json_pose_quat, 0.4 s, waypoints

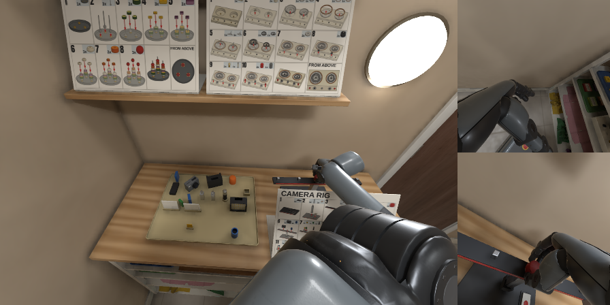R 243 -680 1054, 0 0 -100, 59 -81 0, 22, tips 19 29 122, 25 66 124, 6 69 123, -13 40 64. L 244 303 726, 26 -76 -60, -50 -64 59, 96, tips 17 13 122, 29 -106 123, 6 -107 125, -18 -107 121. Base. Head -40 42. Camera 112 -53 1655, 57 -48 -67, -64 -77 0
{"right": {"position": [0.243, -0.680, 1.054], "rotation": [0.001, 0.950, 0.312, 0.001], "gripper": 0.022, "thumb": [0.019, 0.029, 0.122], "index": [0.025, 0.066, 0.124], "middle": [0.006, 0.069, 0.123], "ring": [-0.013, 0.040, 0.064]}, "left": {"position": [0.244, 0.303, 0.726], "rotation": [0.386, 0.875, -0.182, 0.229], "gripper": 0.096, "thumb": [0.017, 0.013, 0.122], "index": [0.029, -0.106, 0.123], "middle": [0.006, -0.107, 0.125], "ring": [-0.018, -0.107, 0.121]}, "base": [0.000, 0.000, 0.000], "head": [-0.697, 0.732]}

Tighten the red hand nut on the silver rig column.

{"right": {"position": [0.244, -0.682, 1.056], "rotation": [0.004, 0.937, 0.350, 0.003], "gripper": 0.005, "thumb": [0.020, 0.062, 0.109], "index": [0.024, 0.051, 0.120], "middle": [0.006, 0.051, 0.117], "ring": [-0.013, 0.040, 0.060]}, "left": {"position": [0.245, 0.303, 0.725], "rotation": [0.386, 0.875, -0.183, 0.227]}}
